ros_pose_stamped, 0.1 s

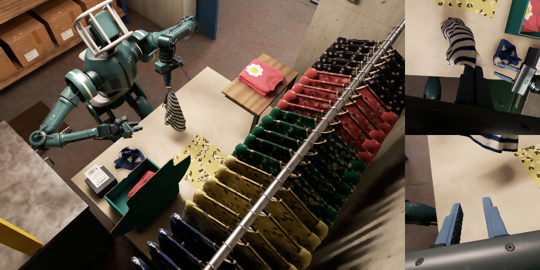R 346 -121 168, 12 82 -56, 99 -13 3, 30. L 407 63 406, 17 -22 -96, -4 -98 22, 2. Base. Camera 1176 -590 1501, -34 42 -84, 75 66 3
right_pose: {position: {x: 0.3463, y: -0.1205, z: 0.1677}, orientation: {x: -0.659, y: -0.589, z: -0.358, w: 0.301}}
right_gripper: {position: 0.0299}
left_pose: {position: {x: 0.4075, y: 0.0630, z: 0.4060}, orientation: {x: 0.990, y: -0.012, z: 0.088, w: 0.110}}
left_gripper: {position: 0.0016}
base: {forward: 0.0000, left: 0.0000, turn_left: 0.000}

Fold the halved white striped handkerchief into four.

right_pose: {position: {x: 0.3422, y: -0.1185, z: 0.1678}, orientation: {x: -0.663, y: -0.586, z: -0.361, w: 0.296}}
left_pose: {position: {x: 0.4084, y: 0.0645, z: 0.4061}, orientation: {x: 0.990, y: 0.063, z: 0.083, w: 0.099}}
left_gripper: {position: 0.0003}
base: {forward: 0.0000, left: -0.0002, turn_left: 0.000}
